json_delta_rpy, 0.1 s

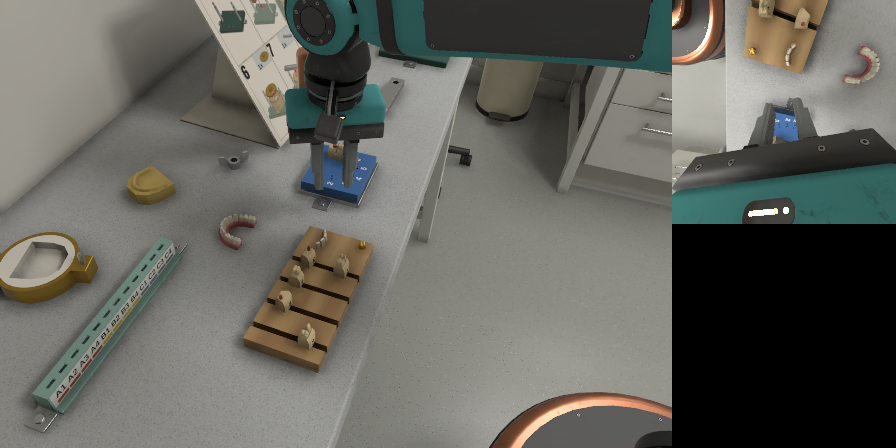R 607 -111 78, 0 0 -100, 88 48 0, 26. Camera 430 401 522, 23 -68 -70, -94 -34 3

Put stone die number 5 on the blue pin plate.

{"arm": {"position": {"x": -0.8, "y": 21.0, "z": -0.6}, "rotation": {"roll": -0.1, "pitch": -0.1, "yaw": -5.7}}}
